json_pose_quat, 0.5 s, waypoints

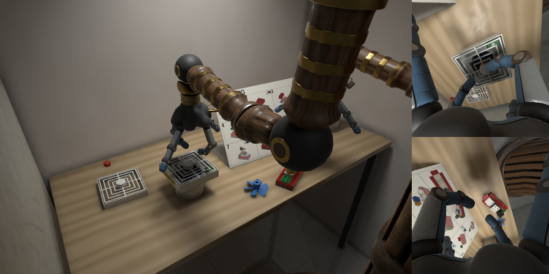R 399 -207 948, 0 1 -100, -33 95 1, 42, tips 0 -30 163, 146 0 158, 0 31 163, -145 0 159. L 536 231 917, 0 0 -100, -93 -36 0, 42, tips 0 31 163, 145 0 158, 0 -31 163, -146 0 158. Base. Camera -142 609 1432, 73 -46 -51, -54 -84 -2
{"right": {"position": [0.399, -0.207, 0.948], "rotation": [0.001, 0.165, -0.986, -0.003], "gripper": 0.042, "thumb": [0.000, -0.030, 0.163], "index": [0.146, 0.000, 0.158], "middle": [0.000, 0.031, 0.163], "ring": [-0.145, 0.000, 0.159]}, "left": {"position": [0.536, 0.231, 0.917], "rotation": [0.000, 0.826, -0.564, 0.001], "gripper": 0.042, "thumb": [0.000, 0.031, 0.163], "index": [0.145, 0.000, 0.158], "middle": [0.000, -0.031, 0.163], "ring": [-0.146, 0.000, 0.158]}, "base": [0.000, 0.000, 0.000]}

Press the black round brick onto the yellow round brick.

{"right": {"position": [0.414, -0.265, 0.949], "rotation": [0.002, 0.164, -0.986, 0.001], "gripper": 0.041, "thumb": [0.000, -0.031, 0.163], "index": [0.145, 0.000, 0.158], "ring": [-0.146, 0.000, 0.158]}, "left": {"position": [0.535, 0.232, 0.918], "rotation": [0.001, 0.828, -0.560, 0.003], "index": [0.146, 0.000, 0.158], "ring": [-0.147, 0.000, 0.157]}}
